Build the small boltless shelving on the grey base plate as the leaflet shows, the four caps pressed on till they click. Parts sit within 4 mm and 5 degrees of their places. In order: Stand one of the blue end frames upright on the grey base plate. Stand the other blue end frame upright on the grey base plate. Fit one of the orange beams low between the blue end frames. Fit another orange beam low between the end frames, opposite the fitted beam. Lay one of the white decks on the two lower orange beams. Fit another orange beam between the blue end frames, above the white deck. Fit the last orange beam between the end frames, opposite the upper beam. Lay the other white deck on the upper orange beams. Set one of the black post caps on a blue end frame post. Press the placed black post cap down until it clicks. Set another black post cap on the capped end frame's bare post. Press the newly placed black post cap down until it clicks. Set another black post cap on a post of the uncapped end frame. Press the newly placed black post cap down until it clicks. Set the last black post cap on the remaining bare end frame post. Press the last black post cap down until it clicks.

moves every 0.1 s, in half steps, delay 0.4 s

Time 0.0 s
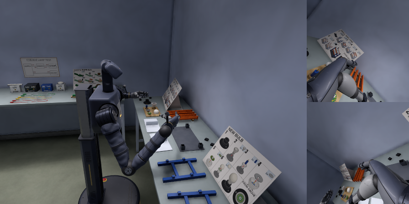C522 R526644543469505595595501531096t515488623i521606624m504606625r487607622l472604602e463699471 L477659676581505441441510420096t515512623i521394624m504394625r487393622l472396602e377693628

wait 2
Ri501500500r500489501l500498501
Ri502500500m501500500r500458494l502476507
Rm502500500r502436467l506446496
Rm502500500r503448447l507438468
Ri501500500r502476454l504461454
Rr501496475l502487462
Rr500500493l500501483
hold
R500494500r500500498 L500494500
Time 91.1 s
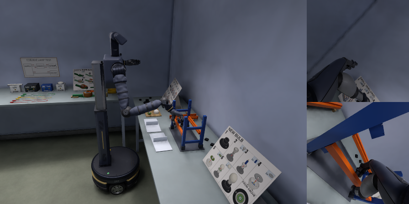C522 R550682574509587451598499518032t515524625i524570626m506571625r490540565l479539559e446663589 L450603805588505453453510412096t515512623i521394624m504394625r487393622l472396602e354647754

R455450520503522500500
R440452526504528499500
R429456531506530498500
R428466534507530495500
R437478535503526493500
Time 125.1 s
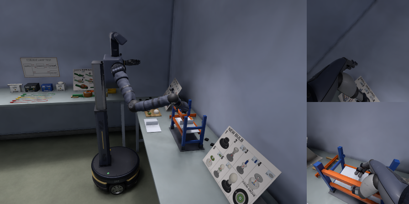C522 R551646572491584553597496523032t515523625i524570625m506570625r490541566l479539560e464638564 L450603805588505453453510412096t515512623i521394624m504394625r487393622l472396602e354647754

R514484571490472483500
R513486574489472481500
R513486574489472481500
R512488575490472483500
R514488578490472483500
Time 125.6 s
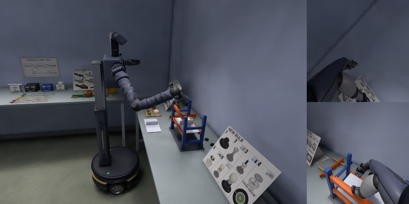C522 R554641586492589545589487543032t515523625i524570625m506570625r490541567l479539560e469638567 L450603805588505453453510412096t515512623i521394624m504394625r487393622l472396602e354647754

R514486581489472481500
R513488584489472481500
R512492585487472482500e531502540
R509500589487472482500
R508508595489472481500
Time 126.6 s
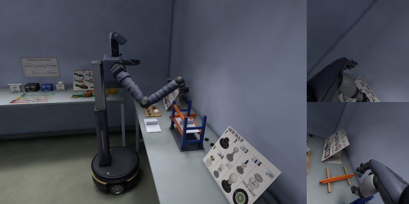C522 R561639632508597522546477585032t515523625i524570625m506570625r490541567l479539560e484639586 L450603805588505453453510412096t515512623i521394624m504394625r487393622l472396602e354647754

R506560570490478480500
R507568554489478478500
R509574540488476477500
R513582522488476477500
R517592510488476477500
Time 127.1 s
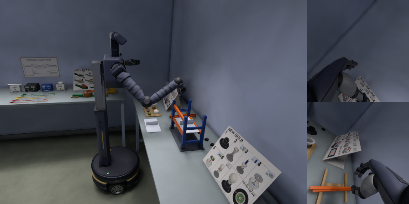C522 R563653658524596514519481596032t515523625i524570625m506570625r490541567l479539560e485643597 L450603806588505453453510412096t515512623i521394624m504394625r487393622l472396602e354647754

R517594500488476479500
R517590496488478479500
R514578495490482480500
R511562495492486486500
R508544497495490489500
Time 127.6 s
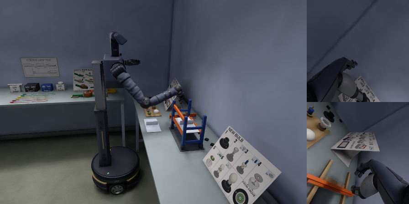C522 R568677662541591511493491599032t515523625i524570625m506570625r490541567l479539560e483647601 L450603805588505453453510412096t515512623i521394624m504394625r487393622l472396602e354647754

R506526498497492492500
R502514499498496497500
R502504499
hold
hold
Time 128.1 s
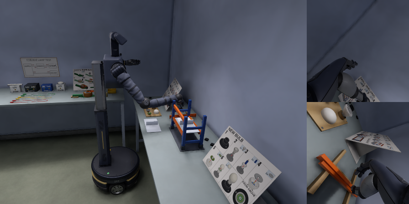C522 R570690661550586511482498598032t515523625i524570625m506570625r490541567l479539560e482649603 L450603805588505453453510412096t515512623i521394624m504394625r487393622l472396602e354647754

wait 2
R506516501499500498500
R511532502
R513538501
R513538501499500498500
R508534501
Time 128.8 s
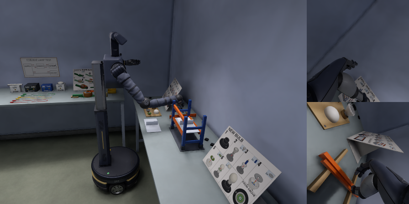C522 R571692661550586510481499598032t515523625i524570625m506570625r490541567l479539560e482649604 L450603805588505453453510412096t515512623i521394624m504394625r487393622l472396602e354647754

R506528501
R504522499
R501516502
R500508500
hold
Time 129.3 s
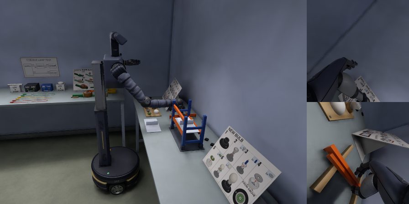C522 R574702661551585510481500598032t515523625i524570625m506570625r490541567l479539560e484648609 L450603805588505453453510412096t515512623i521394624m504394625r487393622l472396602e354647754

hold
hold
hold
Rt500506500i500495500m500495500
hold
Rt500506500i500495500
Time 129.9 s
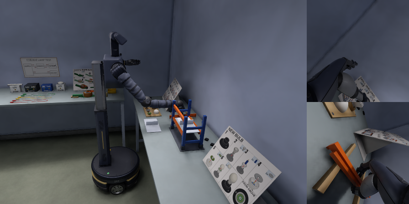C522 R574704661551585510481500598032t515523625i524570625m506570625r490541567l479539560e484648610 L450603805588505453453510412096t515512623i521394624m504394625r487393622l472396602e354647754

Rt500505500i500495500m500495500
Rt500505500i500495500m500495500
Rt500503500i500495500m500495500
Rt500504498i500499499m500499499r500500499
Rt501510497i499497499m500498499r500500498l500500498
Rt501515495i499495498m500496497r500500497
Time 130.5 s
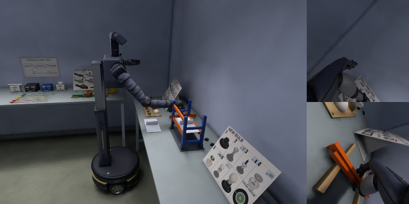C522 R574704661551585510481500598019t515530625i524563626m506563625r490541567l479539560e484648610 L450603805588505453453510412096t515512623i521394624m504394625r487393622l472396602e354647754

Rr500500497l501500497
R500488500i499493498m499494498r500500497
R501470502r500500497l501500498
R503444498499504498500r500500497l500500498
R505420494495512496500r500500497l500500498
R510406490492520496500
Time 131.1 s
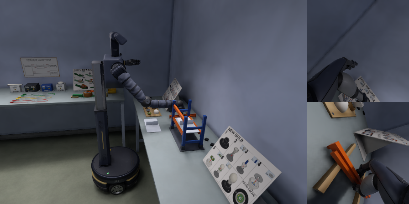C522 R574702661551585510481500598017t515532624i524563625m506563625r490541563l479539556e484648609 L450603805588505453453510412096t515512623i521394624m504394625r487393622l472396602e354647754

R512398489491526494500r500500497l500501498e503494483
R517396486488530494500
R517400486488532494500
R518402487487534492500m500494497r499501498l500501498
R518404484487534492500
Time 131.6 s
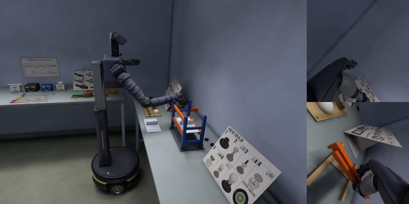C522 R577679658555583496498507600017t515532624i524563625m506563625r491540559l479540553e484647603 L450603805588505453453510412096t515512623i521394624m504394625r487393622l472396602e354647754

R518406484488534494500
R519410482488532494500r500502499l500501499
R519414479488532494500
R520416473490534493500
R521422468491536494500
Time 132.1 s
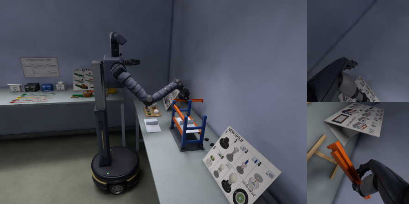C522 R582652653554578468530517594016t515532624i524563625m506563625r490541556l478541551e490640604 L450603805588505453453510412096t515512623i521394624m504394625r487393622l472396602e354647754

R521432460494534495500
R522446455497532495500
R522462448500528497500
R522480438503526498500
R524496427508528497500
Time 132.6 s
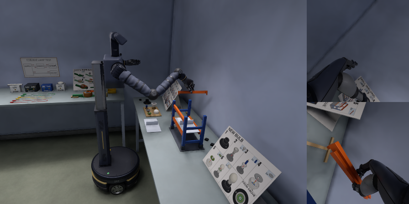C522 R587633645546572448557522579016t515532624i524563625m506563625r490543556l478542551e499629609 L450603806588505453453510412096t515512623i521394624m504394625r487393622l472396602e354647754

R526508415512530496500
R526514405514530495500
R526516403513532494500
R526516405514532492500
R523520408513532491500
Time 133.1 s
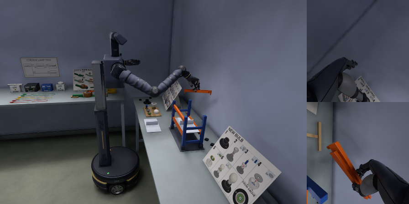C522 R594629623530575441579515559016t515532624i524563625m506563625r490543556l478542551e501625605 L450603805588505453453510412096t515512623i521394624m504394625r487393622l472396602e354647754

R519524410513532491500
R515528411513530494500
R507532414513528498500
R495534425512526499500
R485532444509518499500
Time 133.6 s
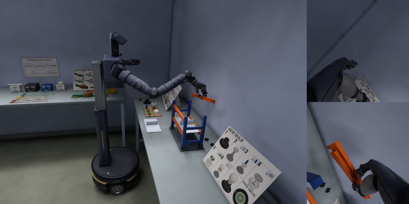C522 R600635597518581444594503534016t515532624i524563625m506563625r490543556l478542551e499625598 L450603805588505453453510412096t515512623i521394624m504394625r487393622l472396602e354647754

R474530464504510499500t500512497
R466526480502506499500
R466520490
R475514496
R487508499
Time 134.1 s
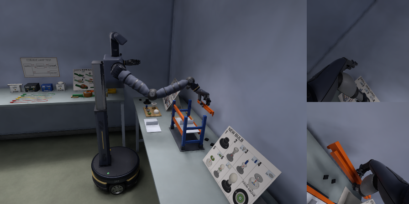C522 R597645581509585449599500517017t515532624i524563625m506563625r490543556l478542551e495628592 L450603805588505453453510412096t515512623i521394624m504394625r487393622l472396602e354647754

hold
hold
hold
hold
hold
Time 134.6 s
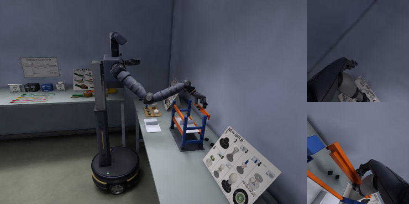C522 R592648580509585449599499516017t515531624i524563625m506563625r490543556l478542551e491633589 L450603805588505453453510412096t515512623i521394624m504394625r487393622l472396602e354647754

R483500500501498502500
R467502499503498500500
R459502495503500500500
R462502495
R472502495
R483500497
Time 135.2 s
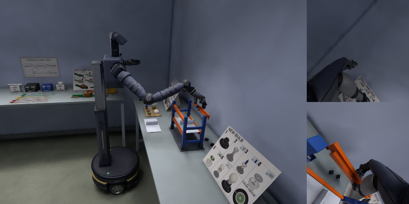C522 R588648580509586450599500517017t515531624i524563625m506563625r490543556l478542551e488635587 L450603805588505453453510412096t515512623i521394624m504394625r487393622l472396602e354647754

R493500500
hold
hold
hold
hold
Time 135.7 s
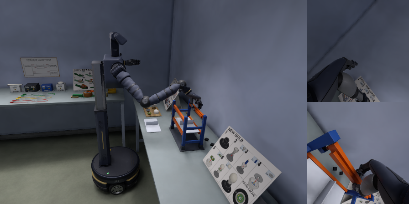C522 R582649579508586450599500517017t515531624i524563625m506563625r490543556l478542551e484638584 L450603805588505453453510412096t515512623i521394624m504394625r487393622l472396602e354647754

R498506501502498499500
R500512503
R498516501
R500518500
R500516500
R498512501
R498506501
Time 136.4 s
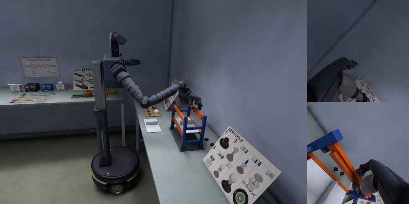C522 R582651579509586451598499517017t515531624i524563625m506563625r490543556l478542551e483639584 L450603805588505453453510412096t515512623i521394624m504394625r487393622l472396602e354647754

hold
hold
hold
hold
R500502500t500506498i500496499m500497499
Rt501500500i500499500m500499500
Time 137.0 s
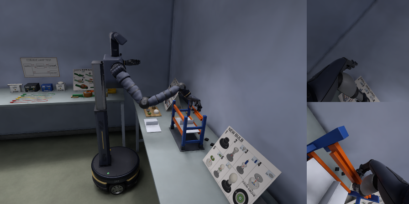C522 R582654579509586451598499517018t515530625i524563626m506563625r490543556l478542551e482640584 L450603805588505453453510412096t515512623i521394624m504394625r487393622l472396602e354647754

Rt500499500i500502500m500502500
Rt500497500i500503500m500503500
Rt500497500i500504500m500504500
Rt500493500i500506500m500506500r500499502l500499501
Rt500495500m500504500r500497503l501497503
Rr500498506l500499504
Rr500499504l501498504
Rl500499506
Rm500501500r500501504
hold
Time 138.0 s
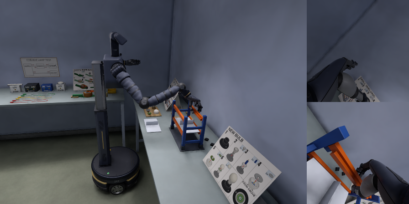C522 R582654579509587451598499517032t515523625i524570626m506570625r490540559l478540553e482640584 L450603805588505453453510412096t515512623i521394624m504394625r487393622l472396602e354647754

R500488500r500500502
R500470503r500500502
R493460505500498500500r500499501
R483460504502494499500
R468464503503488500500
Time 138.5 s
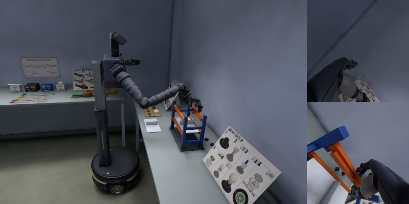C522 R582653579509586451598499517032t515523624i524570626m506571625r490541565l478539559e482640584 L450603805588505453453510412096t515512623i521394624m504394625r487393622l472396602e354647754

R447470501504480502500
R428476499505474504500e452516460
R416482499507468503500
R411488502507466503500
R409492503507464503500r500500501
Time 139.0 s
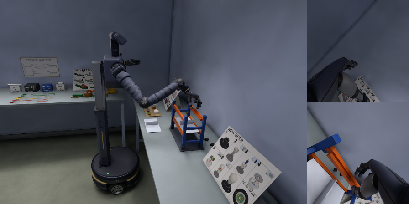C522 R577644581513587453597499524032t515523624i524570626m506571625r490540566l478539559e479639579 L450603806588505453453510412096t515512623i521394624m504394625r487393622l472396602e354647754

R409498506507464500500
R407504510506464498500e418524478
R407512515504464499500e417530490
R409522521503466498500
R412530528504466495500
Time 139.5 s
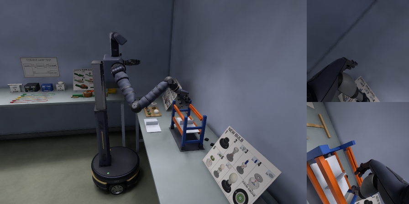C522 R552640582527590465583497556032t515523624i524570626m506571625r490540566l478539559e460644567 L450603805588505453453510412096t515512623i521394624m504394625r487393622l472396602e354647754

R417538532502464496500
R426548538500464497500
R433558543499464496500
R440564547498464497500e423522533
R448568552496466498500
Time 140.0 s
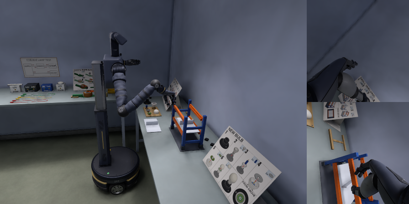C522 R528646589540589479559492580032t515523624i524570626m506571625r490540566l478539559e436652567 L450603805588505453453510412096t515512623i521394624m504394625r487393622l472396602e354647754

R451572555495466496500
R451574555497464495500
R452574554497464495500
R452576554495466493500e447498523
R453574551495468493500e453498524
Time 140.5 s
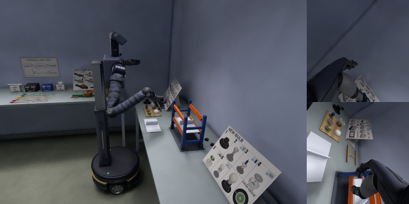C522 R512664603549587491529494595032t515523624i524570626m506571625r490540566l478539559e415657575 L450603805588505453453510412096t515512623i521394624m504394625r487393622l472396602e354647754

R456570549495468493500e461496518
R461560542495472493500
R470546534497478495500
R479532522498486497500
R488522514499490498500
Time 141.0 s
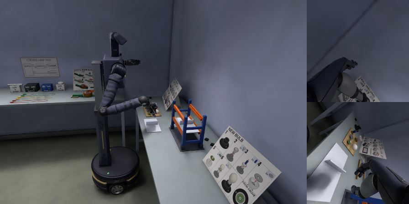C522 R500682616555584503500497600032t515523624i524570626m506571625r490540566l478539559e400656581 L450603805588505453453510412096t515512623i521394624m504394625r487393622l472396602e354647754

R493512507
hold
hold
hold
hold
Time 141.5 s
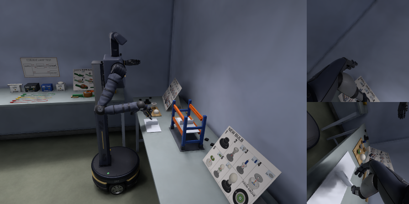C522 R494692624557582510484500599032t515523624i524570626m506571625r490540566l478539559e397655582 L450603805588505453453510412096t515512623i521394624m504394625r487393622l472396602e354647754

hold
R507514503t500502500i500499500l501500500
R514528502498500501500t501506499i500497500m500498500r500500499
R514534502t500504500i500496500m500497500
R511534502i500498500m500499500
R508530501t500507499i500496499m500497499r500500498l500500499e508510514
R506526501t500501500i500498500m500499500r500500501l500500501
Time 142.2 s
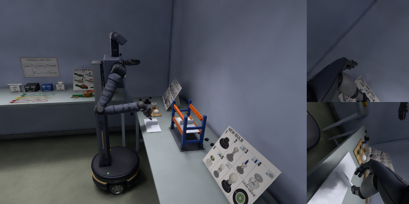C522 R495695624557582509484500599030t515525624i524569626m506570625r490540566l479539559e398656582 L450603805588505453453510412096t515512623i521394624m504394625r487393622l472396602e354647754

R503522500t501505498i500496499m500497499r500500499l500500499
R503514500t500496501i500501501m500499501r500500501l500500501
Ri500502500
R500502500
Ri500501500
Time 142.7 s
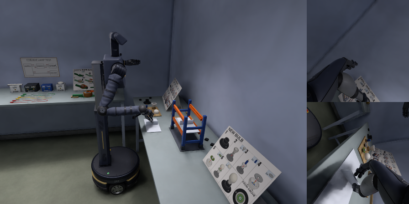C522 R497703625556582509484500599021t515531624i524565625m506567625r490540565l479539559e400658585 L450603805588505453453510412096t515512623i521394624m504394625r487393622l472396602e354647754

hold
hold
Rt500506500i500495500m500495500
hold
Rt500506500i500494500m500495500
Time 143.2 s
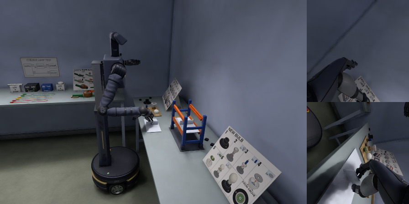C522 R497704625556582509484500599024t515527625i524567626m506566625r490540566l479539560e400658585 L450603805588505453453510412096t515512623i521394624m504394625r487393622l472396602e354647754

Rt500506500i500494500m500495500
Rt500505500i500494500m500495500
Rt500506500i500494500m500495500
Rt500506500i500494500m500494500
Rt500501500i500494500m500495500
Rt500504499i499497499m500499499
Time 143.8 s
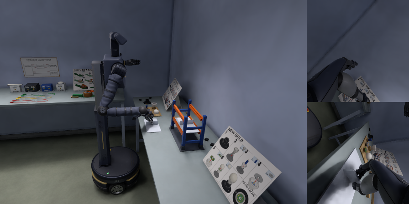C522 R497704625556582509484500599010t515535625i524559626m506560626r490540566l479539560e400658585 L450603805588505453453510412096t515512623i521394624m504394625r487393622l472396602e354647754

Rt501510497i499496498m500497498r500500499l500500499
Rt501517494i498495497m500496497r500500497l501500497
Rt502519493i498493497m500494497
R500488500i498492497r500500497
R500470500t502516494r500500497l501500497
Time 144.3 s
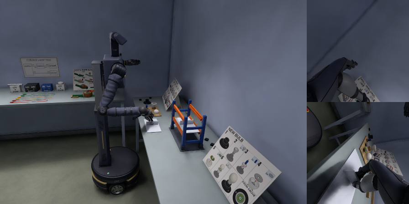C522 R497704625556582509484500599003t515537625i524554626m506555625r490540566l479539560e400658585 L450603806588505453453510412096t515512623i521394624m504394625r487393622l472396602e354647754

R503446498m499493496
R509424491r500500497e515494480
R514410485r500500497l500500498e525494473
R518404480503498500500e534492466
R519402479e542490463
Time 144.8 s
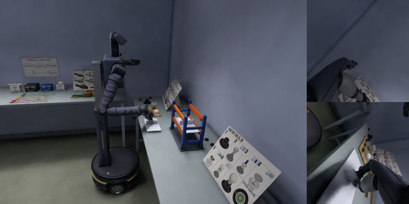C522 R498698624556582509484500599001t515539625i524555626m507556625r490540561l479539555e401657583 L450603805588505453453510412096t515512623i521394624m504394625r487393622l472396602e354647754

R521402478m499493497r499501498l500501499e548488461
R521404475e554488462
R523404474502500499500
R526404474r500501499l500501499
R527406473503498500500
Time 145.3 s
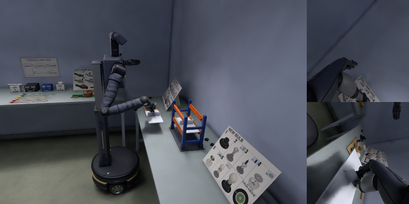C522 R502672619556582510483499599001t515539625i524555626m507556625r490540558l479539553e411655574 L450603805588505453453510412096t515512623i521394624m504394625r487393622l472396602e354647754

R531408471
R534408468i498491496r500501499l500501499
R537414466502500499500
R543424464
R550440464502500499500
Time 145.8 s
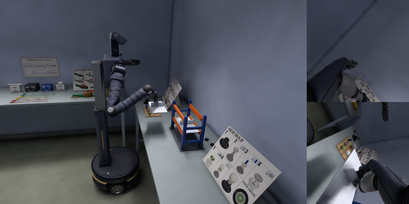C522 R510646612556582512482497598001t515539625i524555626m506556625r490541557l478541551e429648562 L450603805588505453453510412096t515512623i521394624m504394625r487393622l472396602e354647754

R555460463
R564474459
R575482454500500500500
R583490448
R587496446500500500500
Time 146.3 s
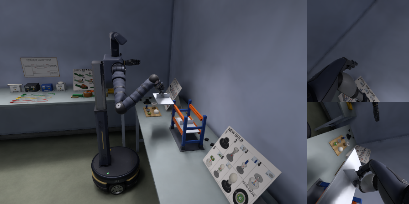C522 R523627602556582514482496598001t515539625i524555626m506556625r490542556l478542551e445635553 L450603805588505453453510412096t515512623i521394624m504394625r487393622l472396602e354647754

R587502446498500501500e558466505
R586506448
R582508454496502498500
R576510458493502497500
R562516466494502499500
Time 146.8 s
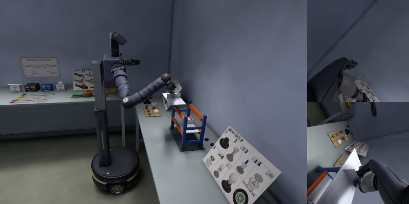C522 R545625588555583514482496598001t515539625i524555626m506556625r490542556l478542551e460624552 L450603805588505453453510412096t515512623i521394624m504394625r487393622l472396602e354647754

R544522476496502498500
R527530486
R514538495
R504536499
R500526500
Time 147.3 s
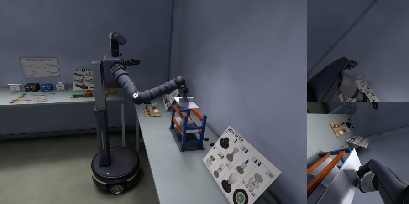C522 R564630577555583510483499599001t515539625i524555626m506556625r490542556l478542551e474618557 L450603805588505453453510412096t515512623i521394624m504394625r487393622l472396602e354647754

R498514501
hold
hold
hold
hold
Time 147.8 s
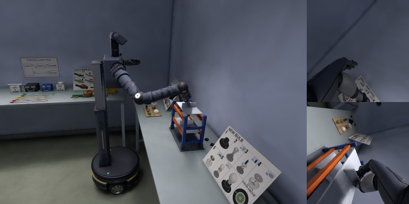C522 R566638576556582510483500599001t515539625i524555626m506556625r490542556l478542551e474621559 L450603805588505453453510412096t515512623i521394624m504394625r487393622l472396602e354647754

hold
R500508500501500504500
R500518500503500510500
R500524500
R500522500501500504500
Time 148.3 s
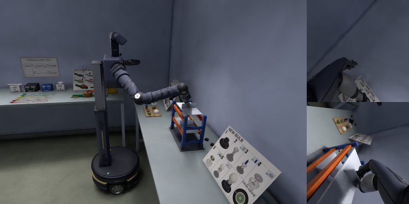C522 R566638576556582510483500599001t515539625i524555626m506556625r490542556l478542551e474621559 L450603805588505453453510412096t515512623i521394624m504394625r487393622l472396602e354647754

R500514500501500502500
R500508500500500497500
R497506500501500494500
R496506501501500492500
R497504500501500492500
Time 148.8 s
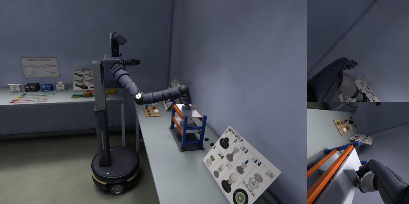C522 R566643576551585511483497599001t515539625i524555626m506556625r490542556l478542551e475622560 L450603805588505453453510412096t515512623i521394624m504394625r487393622l472396602e354647754

R496504498501500494500t501515494i498491497r500501500
hold
hold
hold
hold
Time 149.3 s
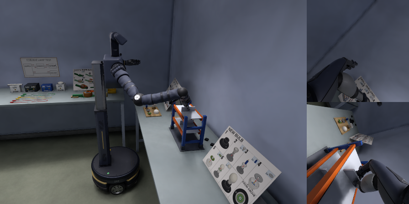C522 R566645576556582512483497598001t515539625i524555626m506556625r490542556l478542551e472624559 L450603805588505453453510412096t515512623i521394624m504394625r487393622l472396602e354647754

hold
Lm500501500
Li498500500m500515500r500508501l500501501
Li496500500m500547485r500538496l502520507
Li495500500m501556465r502563471l505552499
Lm502543453r502555450l507563472
Li498500500m502519463r502529451l505543452
Lr501506472
